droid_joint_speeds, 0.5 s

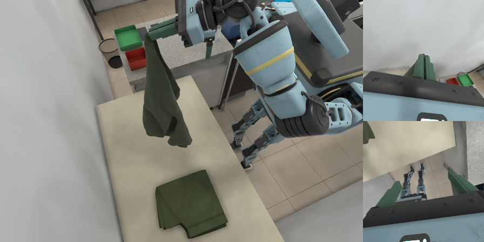R joints 108 45 -67 110 -72 115 -110, 373 -219 443, 0 0 -100, 0 -100 0, 110. L joints 126 12 -67 68 59 -74 -133, 601 28 737, 90 -25 -34, -24 -97 9, 2. Torso joints 516. Base. Camera 627 455 1041, -9 -47 -88, -97 24 -3

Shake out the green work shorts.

[0.00, 0.00, 0.00, 0.00, 0.00, 0.00, 0.00, 0.00, 0.00, 0.00, 0.00, 0.00, 0.00, 0.00, 0.00, 0.96, 0.000, 0.000, 0.000, 0.000]
